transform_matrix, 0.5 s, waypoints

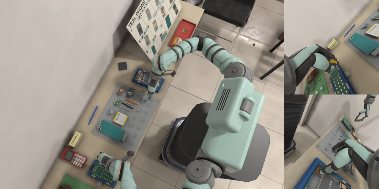R 427 -72 28, 0 -1 -100, 4 100 -1, 50, tips 13 -3 105, 13 83 105, 5 36 63. L 473 339 120, 0 0 -100, -100 1 0, 4, tips 12 -30 105, 20 -48 105, 4 -47 105. Base. Camera 309 306 1257, 13 -26 -96, -91 -42 0
right matrix: -0.999 0.045 0.004 0.427 0.045 0.999 -0.010 -0.072 -0.005 -0.009 -1.000 0.028; gripper: 0.050; thumb: 0.013 -0.003 0.105; index: 0.013 0.083 0.105; middle: 0.005 0.036 0.063
left matrix: -0.009 -1.000 -0.002 0.473 -1.000 0.009 -0.003 0.339 0.003 0.002 -1.000 0.120; gripper: 0.004; thumb: 0.012 -0.030 0.105; index: 0.020 -0.048 0.105; middle: 0.004 -0.047 0.105
base: 0.000 0.000 0.000

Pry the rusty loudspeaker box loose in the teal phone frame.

right matrix: -0.999 0.044 0.004 0.427 0.044 0.999 0.000 -0.081 -0.004 0.000 -1.000 0.026; gripper: 0.051; thumb: 0.012 -0.004 0.104
left matrix: 0.000 -1.000 -0.001 0.474 -1.000 0.000 -0.002 0.338 0.002 0.001 -1.000 0.120; gripper: 0.000; thumb: 0.016 -0.048 0.098; index: 0.017 -0.034 0.100; middle: 0.005 -0.043 0.103
